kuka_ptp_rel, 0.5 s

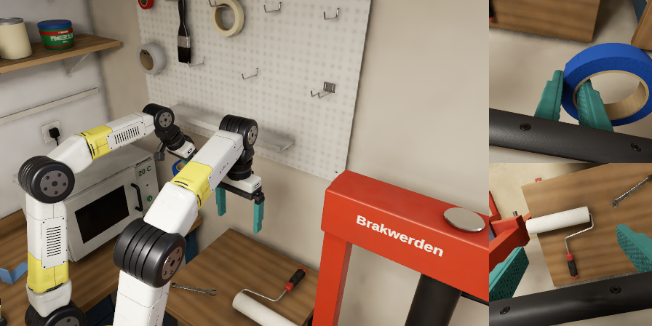R joints -12 6 -2 74 -9 102 9, 495 -155 442, 0 0 -100, 0 100 0, 110. L joints -5 10 1 79 -5 66 -1, 648 147 409, 44 -11 -89, 13 99 -6, 19. Camera -159 -658 1100, 69 51 -51, 60 -80 0

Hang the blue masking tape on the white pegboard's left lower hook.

L: PTP_REL {A1 2.94, A2 2.66, A3 -0.40, A4 -24.14, A5 2.67, A6 16.23, A7 -6.73}
L: GRIP(0.5)
